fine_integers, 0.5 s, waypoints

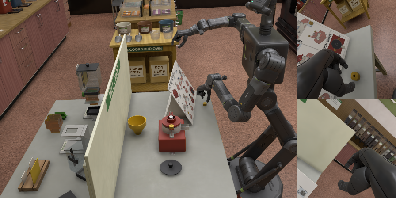R 466 -385 361, 50 5 -87, 86 7 50, 22, tips 15 21 124, 15 73 125, 7 43 74, -10 40 66, -22 39 60. L 287 -155 54, 0 0 -100, -50 87 0, 25, tips 15 -19 124, 15 -75 126, 7 -44 74, -10 -40 66, -22 -39 59. Base. Camera 538 1673 1133, 6 -86 -50, -100 -3 -7
46618,-38495,36139,18542,20140,5457,2191,1490,2098,12434,1515,7275,12516,652,4304,7444,-991,4025,6614,-2169,3909,5978,28693,-15483,5389,-8039,30352,74,2478,1480,-1930,12423,1524,-7454,12555,661,-4360,7402,-1007,-4009,6553,-2160,-3901,5922,0,0,0

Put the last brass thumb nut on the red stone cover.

46609,-38493,36139,18549,20144,5458,2206,1506,2117,12433,1510,7280,12513,649,4305,7455,-999,4011,6541,-2149,3910,5990,28810,-15619,1503,-8040,30353,84,2453,1486,-1907,12424,1519,-7420,12551,655,-4277,7313,-1012,-4001,6554,-2133,-3903,5923,0,-1,-2
